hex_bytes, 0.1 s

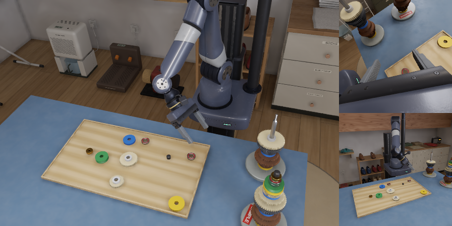R 51 861 816, 54 70 -46, -64 -1 -77, 85. Base. Camera 1017, -4 68 73, 100 6 0

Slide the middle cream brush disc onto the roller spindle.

7098C57948008008003A6800800800
